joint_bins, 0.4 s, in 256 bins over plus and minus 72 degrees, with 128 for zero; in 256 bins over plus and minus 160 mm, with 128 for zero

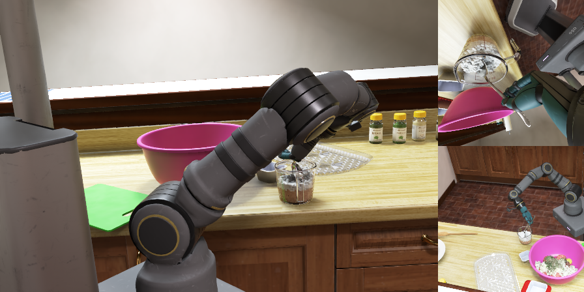R joints -121 -47 -108 89 11 79 133, 477 102 146, 25 96 -14, -65 6 -76, 0, tips 14 32 104, 20 43 105, 6 41 105. Torso joints 523. Camera -325 -519 414, 67 70 -25, 71 -70 -6

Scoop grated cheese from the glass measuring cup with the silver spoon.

148 137 142 151 128 108 111 0 128 128 128 128 128 128 128 128 128 128
